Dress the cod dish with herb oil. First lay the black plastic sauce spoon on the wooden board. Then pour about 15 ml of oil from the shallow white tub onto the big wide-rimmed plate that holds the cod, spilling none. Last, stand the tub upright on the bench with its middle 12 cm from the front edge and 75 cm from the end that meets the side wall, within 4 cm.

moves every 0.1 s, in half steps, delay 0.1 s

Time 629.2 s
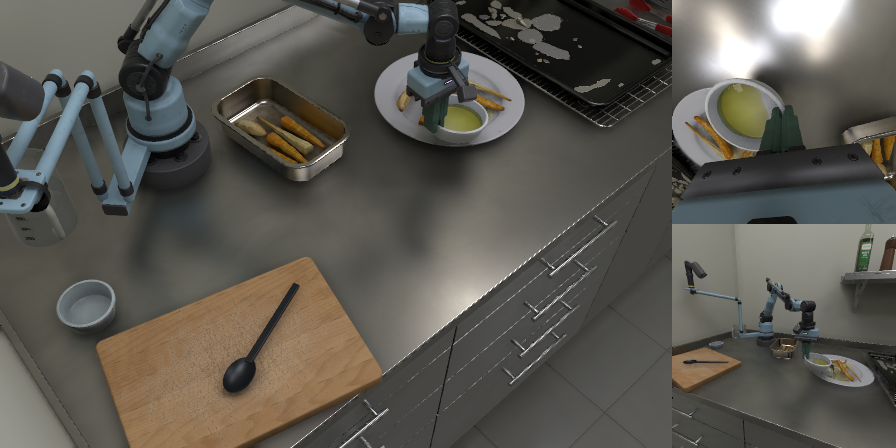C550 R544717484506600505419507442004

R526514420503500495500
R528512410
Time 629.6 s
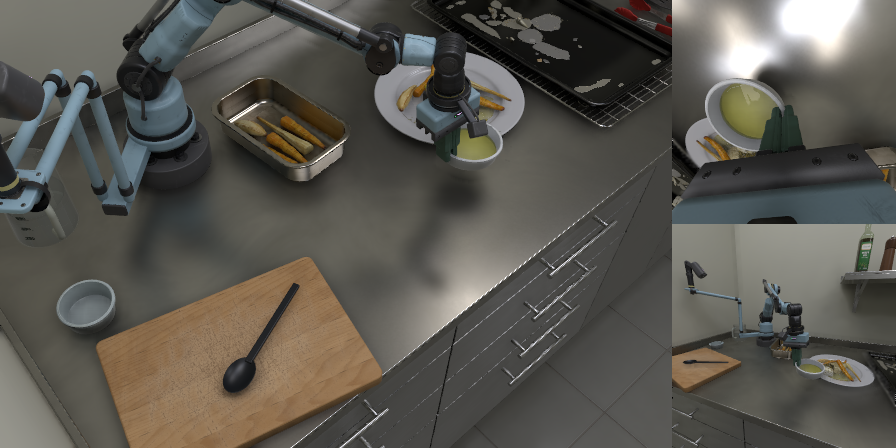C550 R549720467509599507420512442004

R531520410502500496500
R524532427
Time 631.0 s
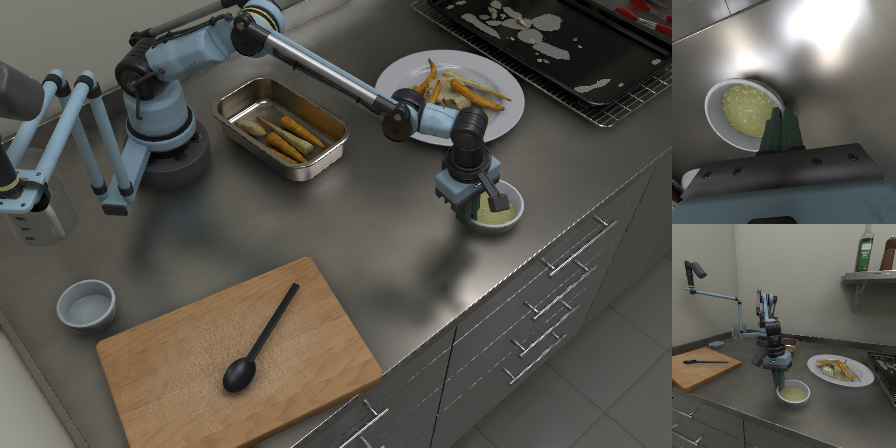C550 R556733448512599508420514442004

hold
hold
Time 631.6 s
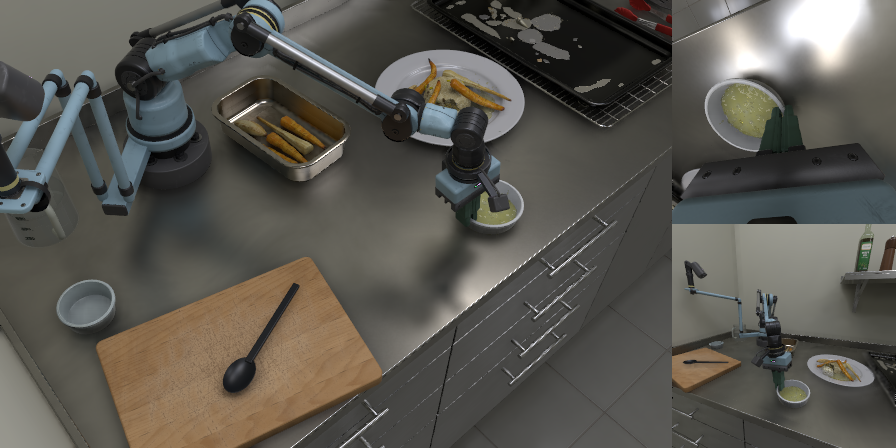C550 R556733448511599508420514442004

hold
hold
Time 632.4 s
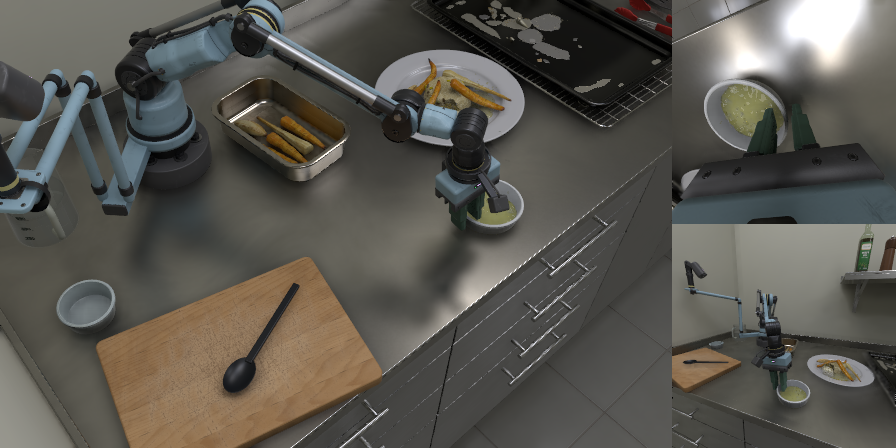C550 R556733448511599508420514442024

R490454495
R487440490
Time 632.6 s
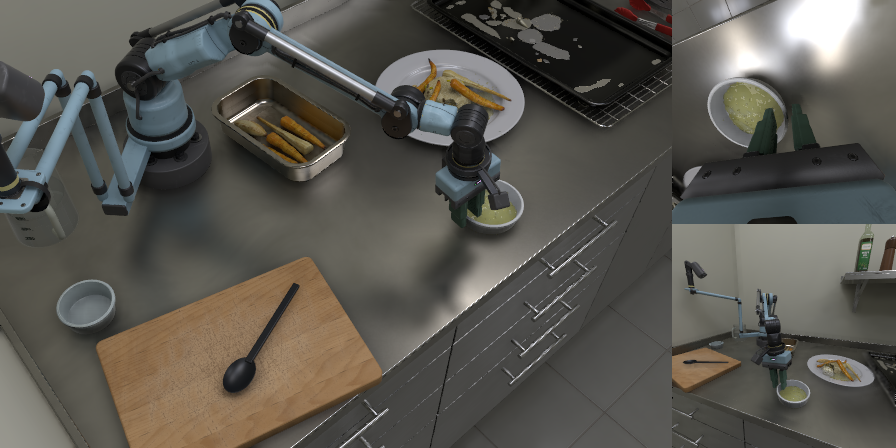C550 R555730447511599508420514442024

R483428486
R478422484
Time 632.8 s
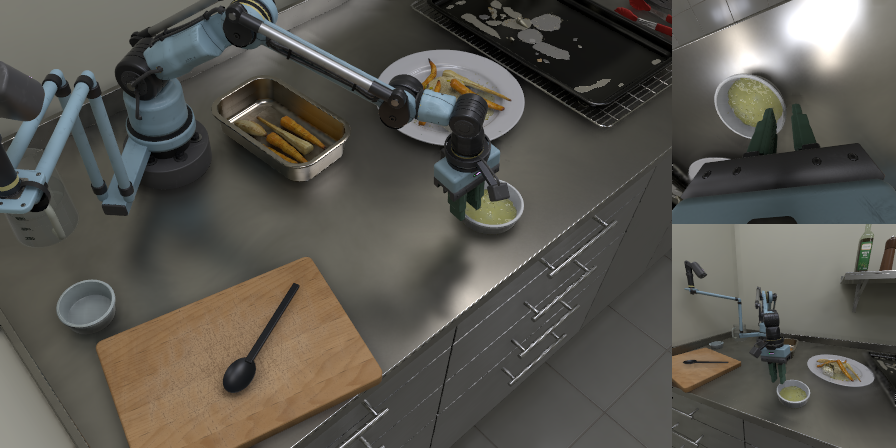C550 R553723446512599508420514442024

R481434487
R487454490
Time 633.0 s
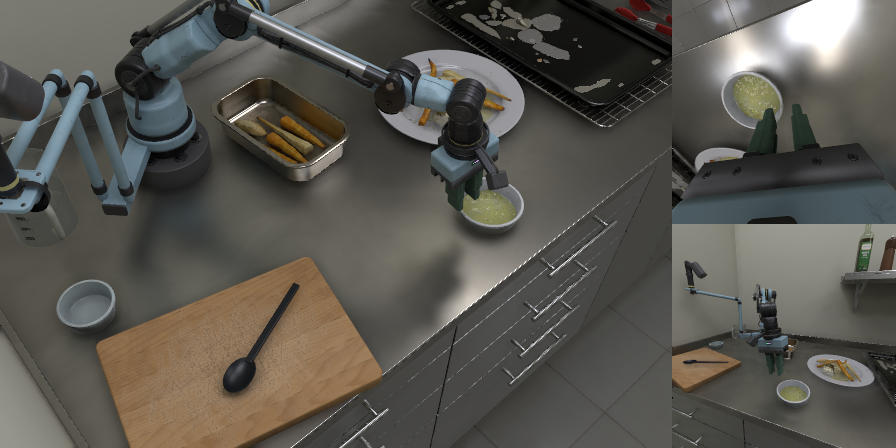C550 R551715445512599508420514442024

R493476495
hold
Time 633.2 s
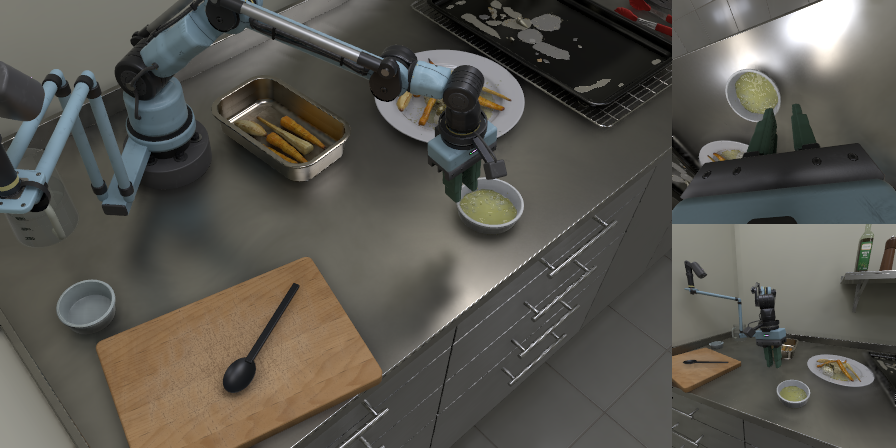C550 R550710444512599508420514442024

R500498500
R500500500
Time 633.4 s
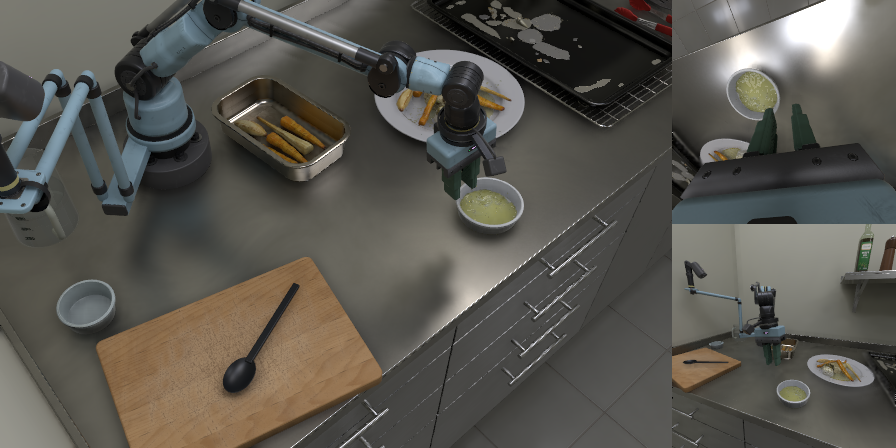C550 R550710444512599508420514442024

hold
hold
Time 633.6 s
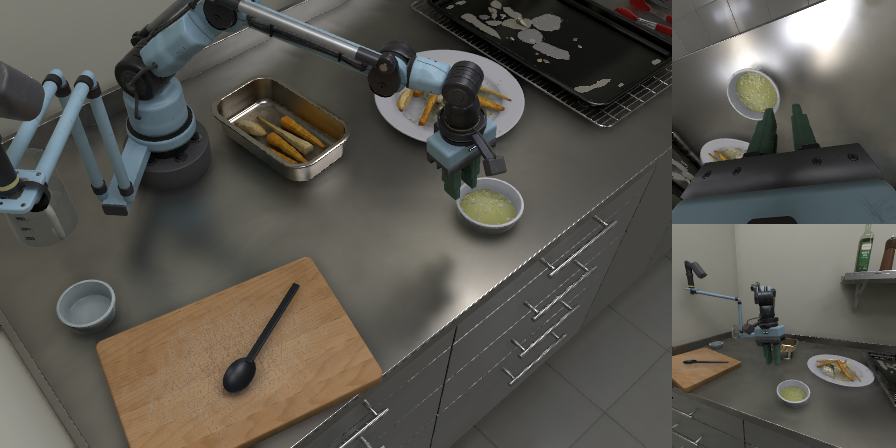C550 R550710444511599508420514442024

hold
hold
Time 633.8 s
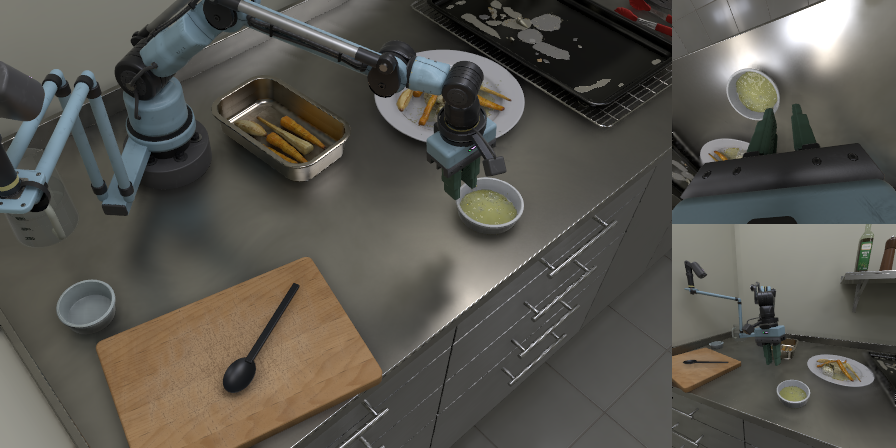C550 R550710444511599508420514442024

hold
hold
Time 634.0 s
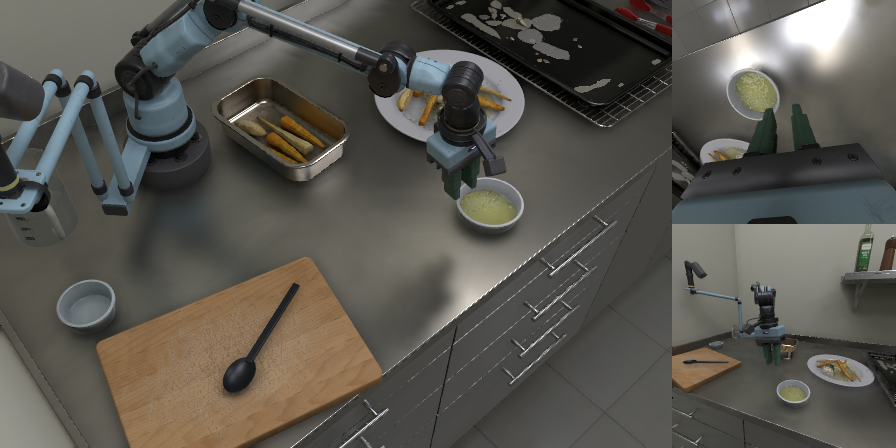C550 R550710444511599508420514442024

hold
hold
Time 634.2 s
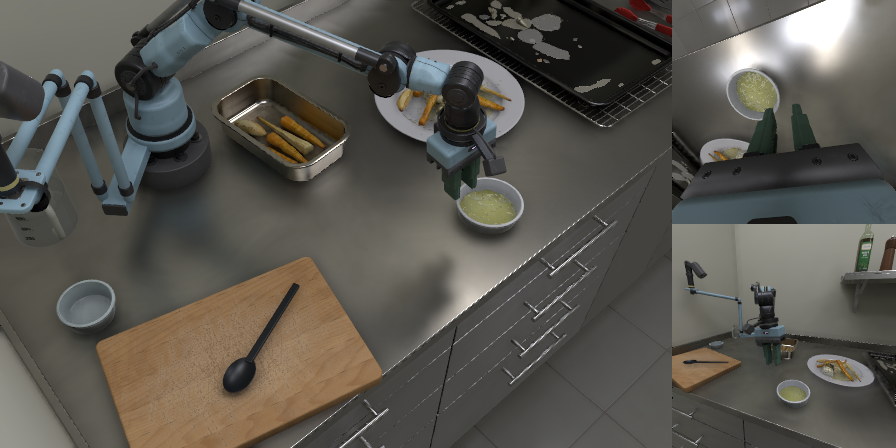C550 R550710444511599508420514442024

hold
hold
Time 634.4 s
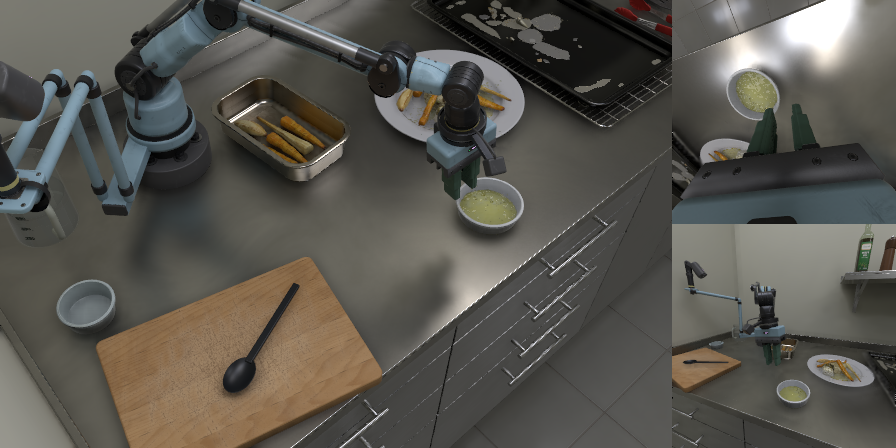C550 R550710444511599508420514442024

hold
hold
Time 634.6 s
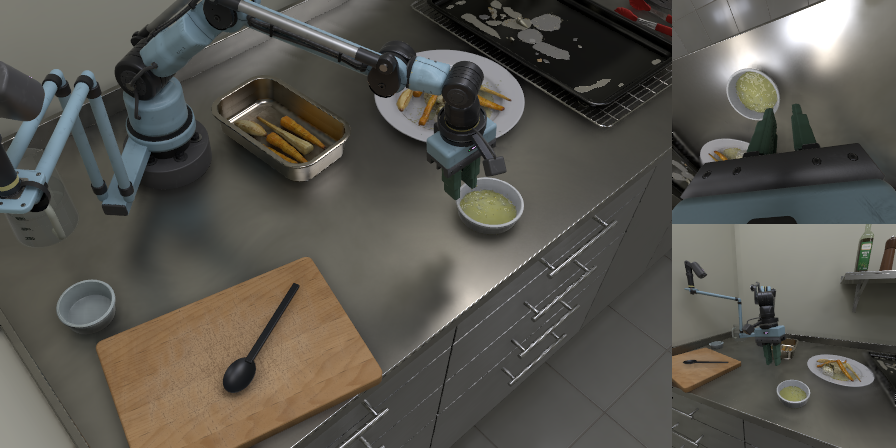C550 R550710444511599508420514442024

hold
hold
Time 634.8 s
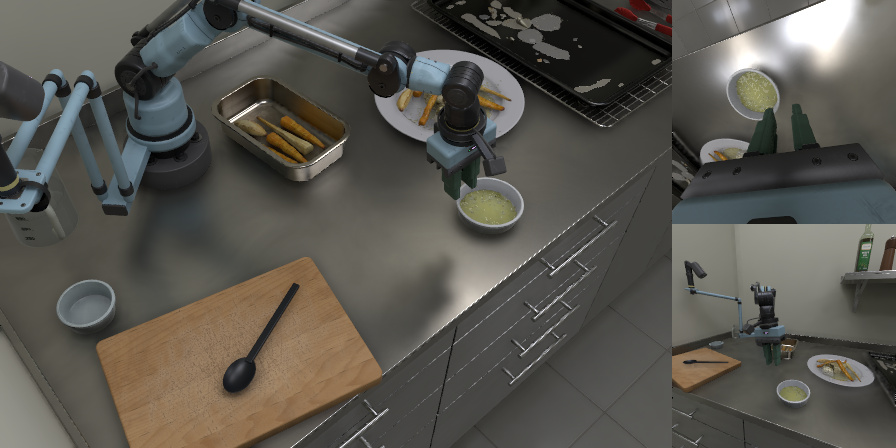C550 R550710444511599508420514442024

hold
hold
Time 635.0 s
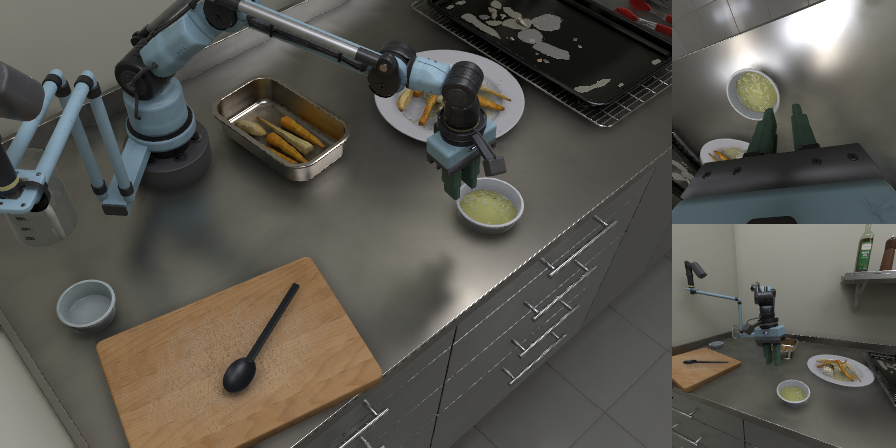C550 R550710444511599508420514442024

hold
hold
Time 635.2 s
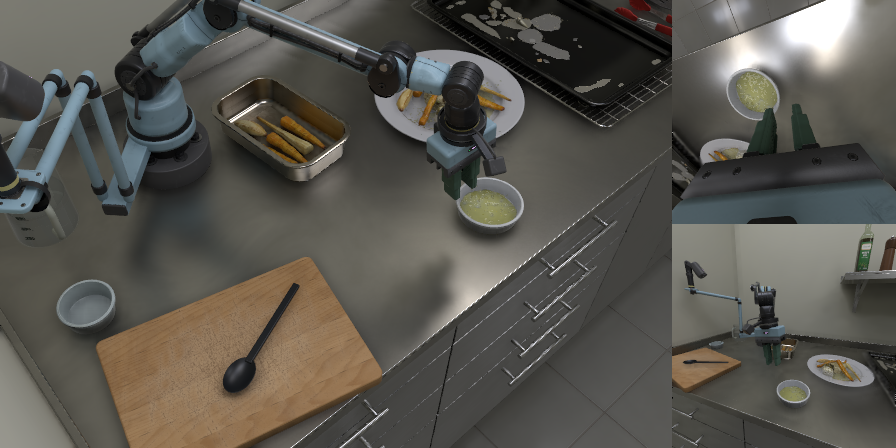C550 R550710444511599508420514442024

hold
hold
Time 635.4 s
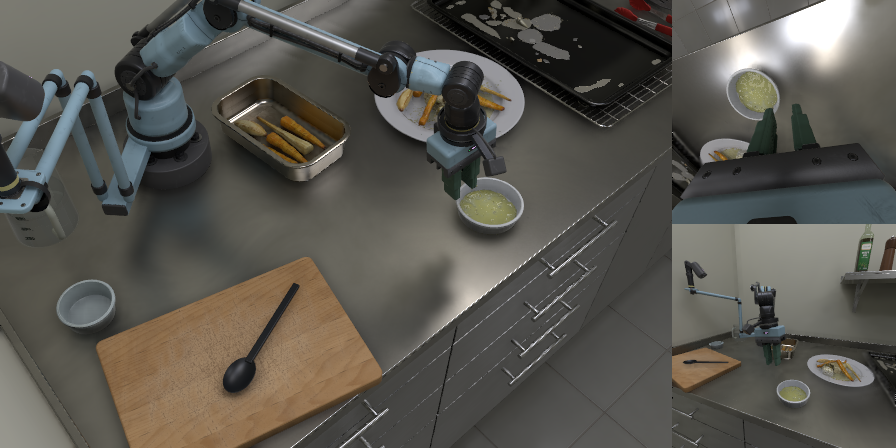C550 R550710444511599508420514442024

hold
hold
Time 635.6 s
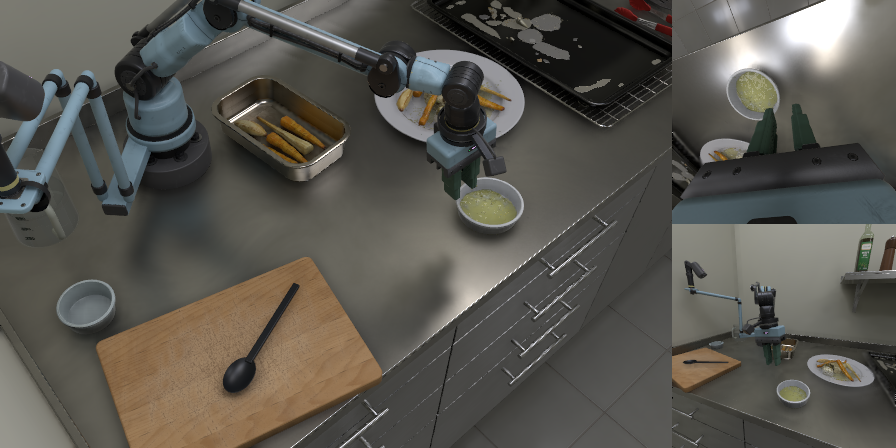C550 R550710444511599508420514442024

hold
hold
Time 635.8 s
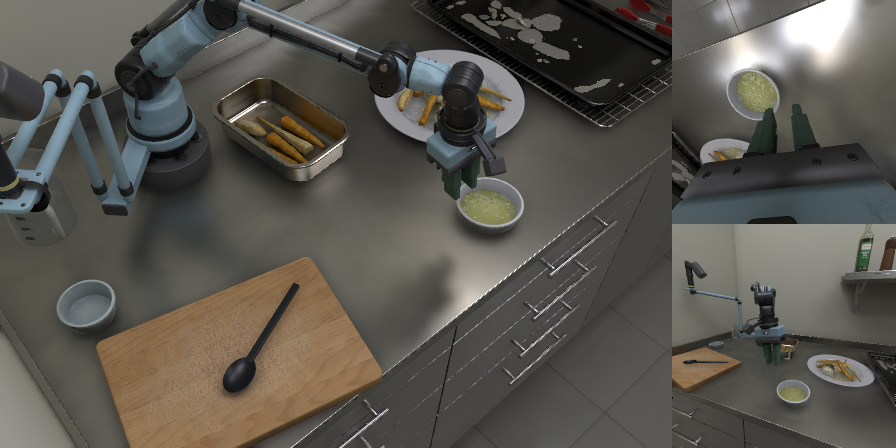C550 R550710444511599508420514442024

hold
hold
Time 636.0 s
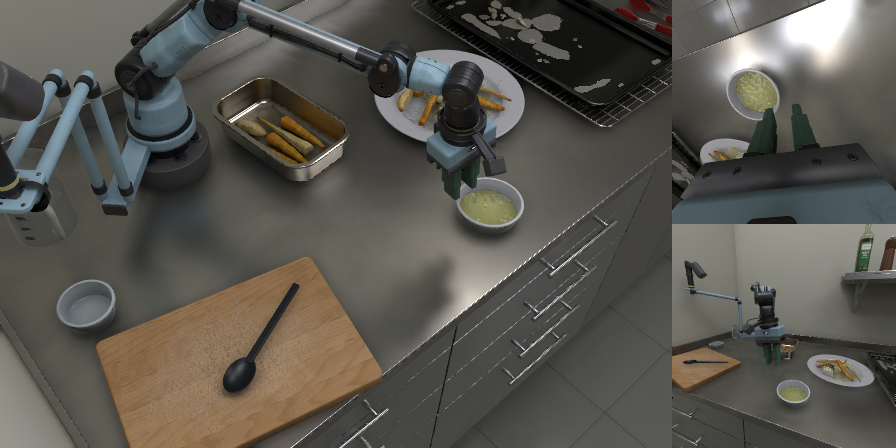C550 R550710444511599508420514442024

hold
hold
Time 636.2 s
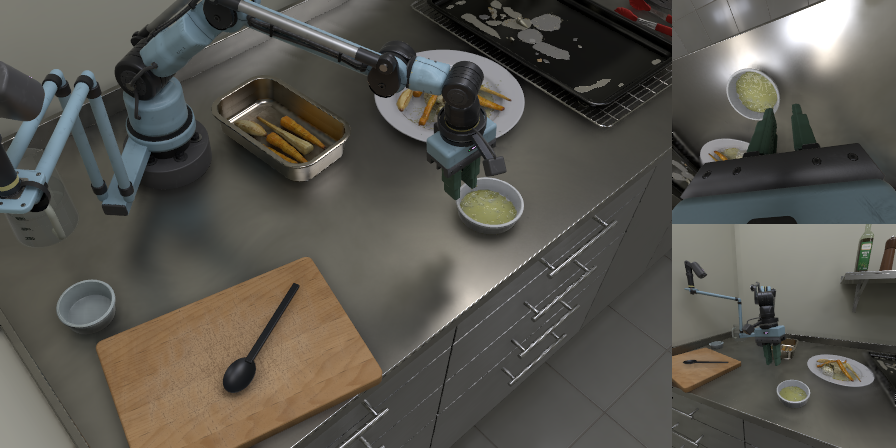C550 R550710444511599508420514442024

hold
hold
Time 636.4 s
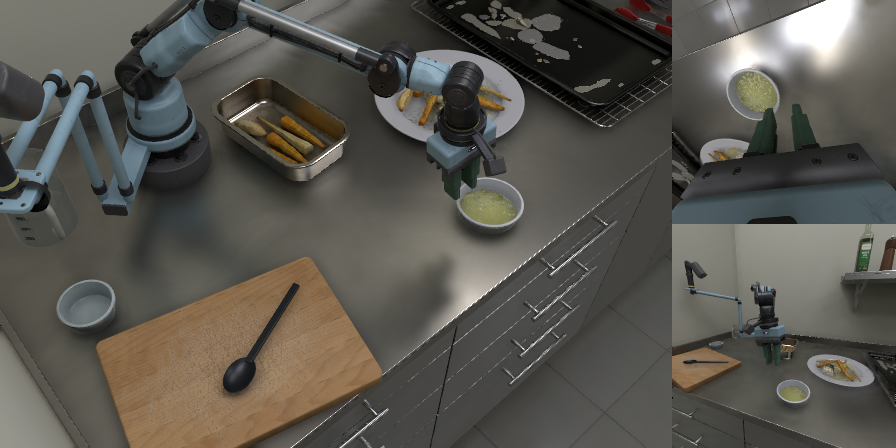C550 R550710444511599508420514442024

hold
hold
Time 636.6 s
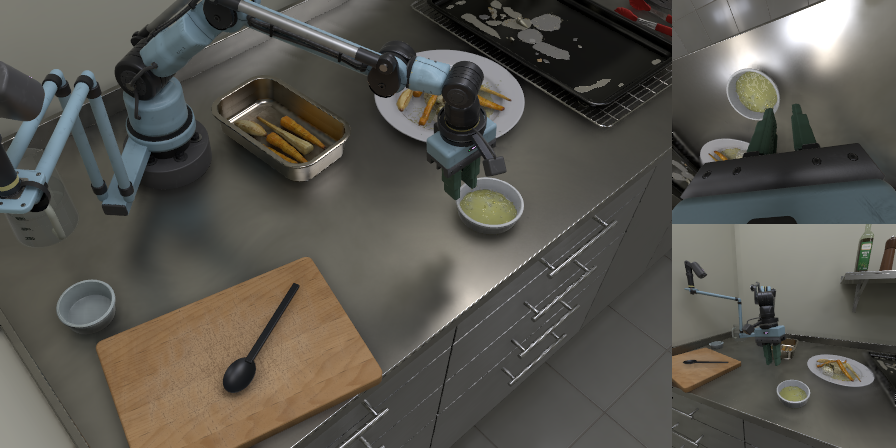C550 R550710444511599508420514442024

hold
hold
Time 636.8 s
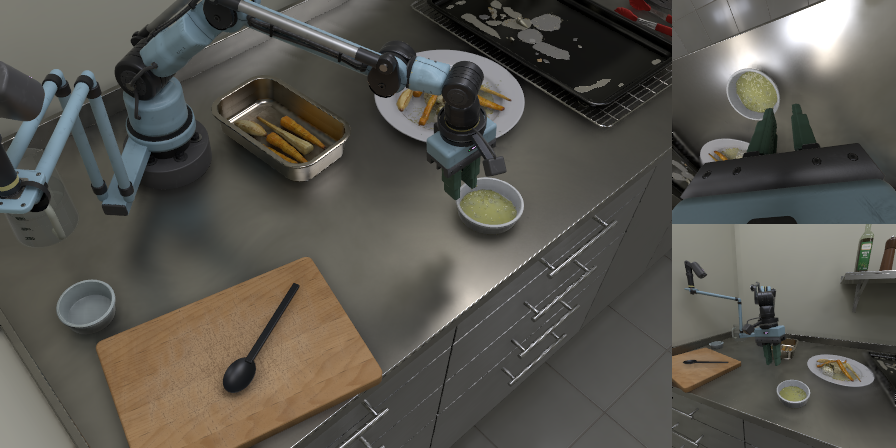C550 R550710444511599508420514442024

hold
hold
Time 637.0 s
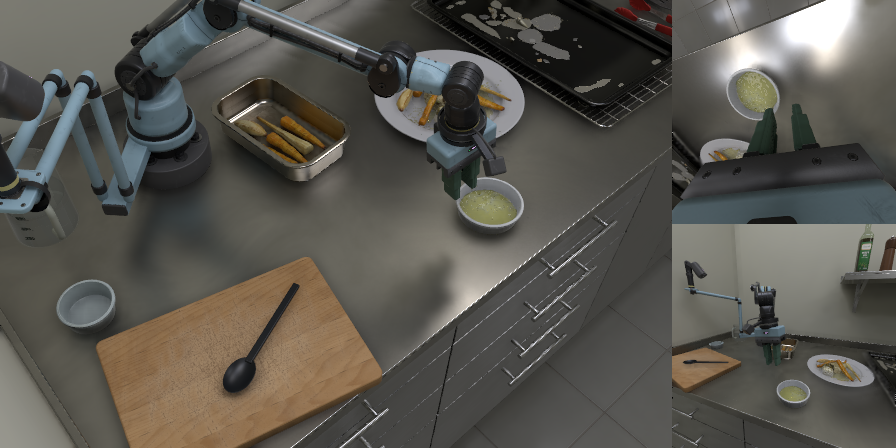C550 R550710444511599508420514442024

hold
hold
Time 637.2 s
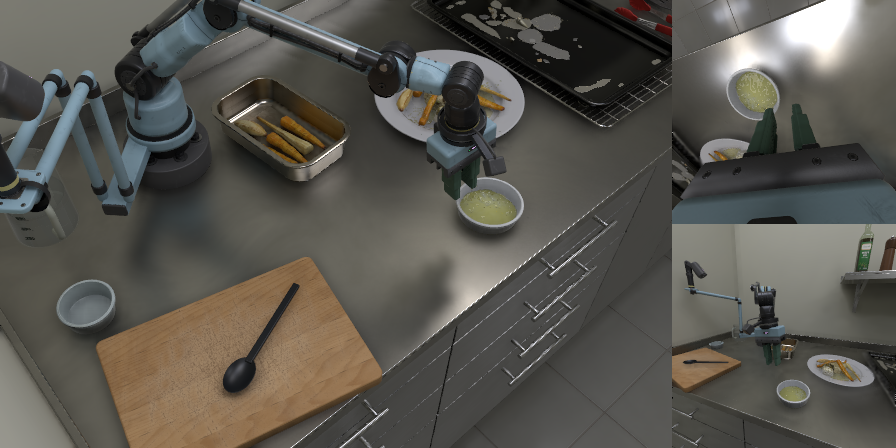C550 R550710444511599508420514442024

hold
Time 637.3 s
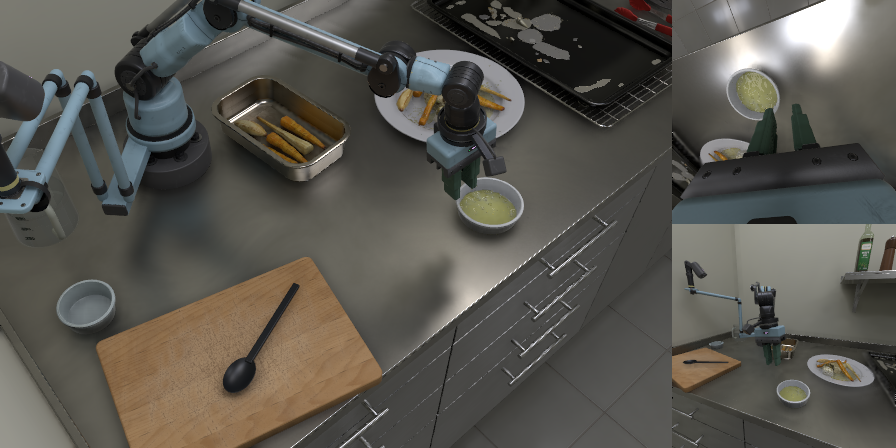C550 R550710444511599508420514442024

hold
hold
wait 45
done
